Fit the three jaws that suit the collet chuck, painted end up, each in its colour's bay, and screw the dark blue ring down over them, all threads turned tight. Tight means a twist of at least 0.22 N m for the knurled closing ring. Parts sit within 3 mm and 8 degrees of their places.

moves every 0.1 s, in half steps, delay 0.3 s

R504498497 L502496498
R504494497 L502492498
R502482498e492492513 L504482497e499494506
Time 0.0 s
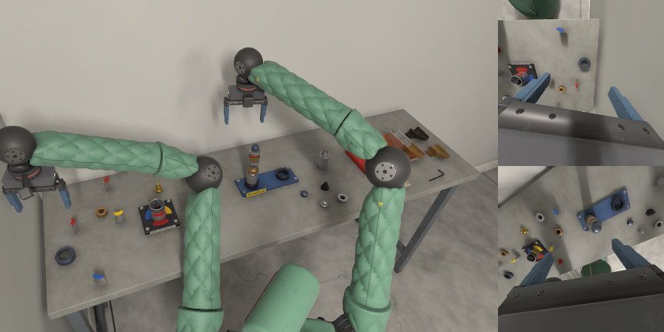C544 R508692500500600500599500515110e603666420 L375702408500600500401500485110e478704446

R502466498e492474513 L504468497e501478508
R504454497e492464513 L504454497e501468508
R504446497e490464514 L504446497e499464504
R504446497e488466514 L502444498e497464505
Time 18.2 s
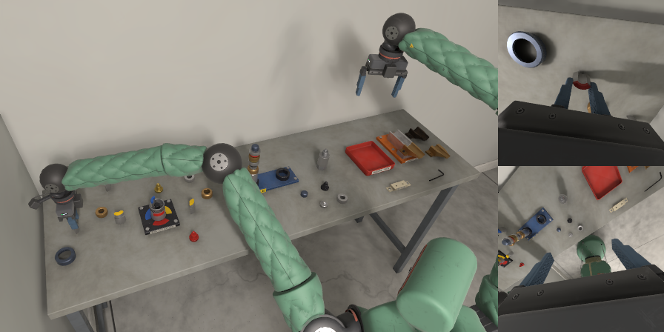C544 R614662504500600500600500501110e698636412 L368763442500600501474499597031e493684438

L506452497500504500500
L520420501500514500500
L539396504500528500500
L566394508500542500500
L587406513500550502500e573436491
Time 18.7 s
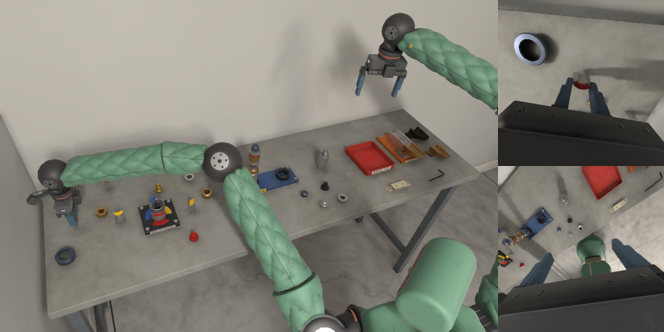C544 R614662504500600500600500501110e698636412 L369757442500600500477500597031e494682437

L604420518500558500500e588434491
L612438519500562500500e592442490
L618454520500566500500e599444489
L622468520498566500500e601448484
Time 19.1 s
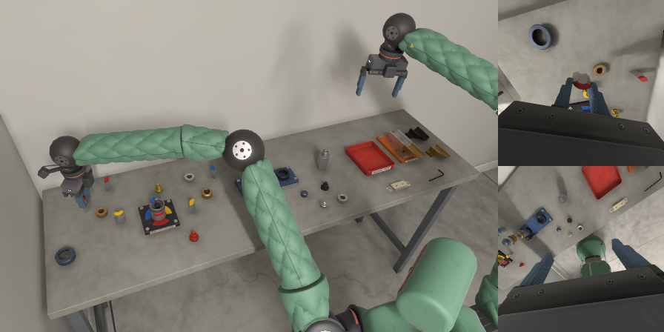C544 R615662504500600500600500501110e699636412 L385736445499600501511499599031e508668434

L625484521498566500500e596452479
L623498522500566500500
L604512516500558498500
L583522513500550498500
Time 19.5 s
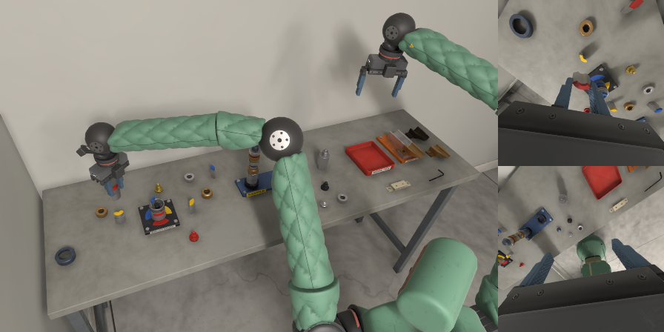C544 R614662504500600500600500501110e698636412 L411728450499600500557500582031e531653430

L562526511500540498500
L544522507500528500500
L527512502502516500500
L514502500502508500500
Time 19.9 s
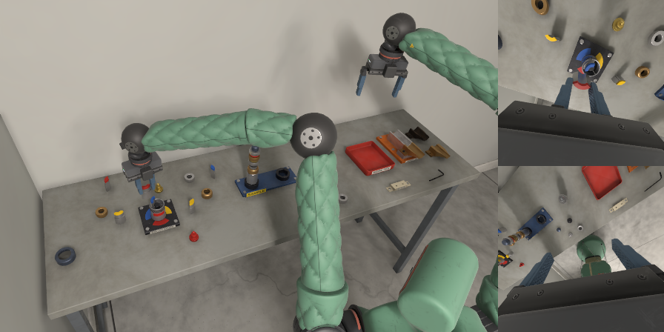C544 R614662504500600500600500501110e698636412 L432732453500600500586500551031e549644423

hold
hold
hold
L502502498
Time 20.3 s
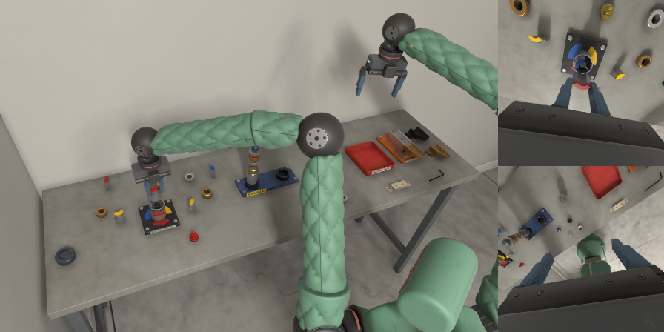C544 R614662504500600500600500501110e698636412 L436735454500600500591500541031e553642421

L502510498498502500500
L502518498
L502524498e486510514
L504528497
L503528495
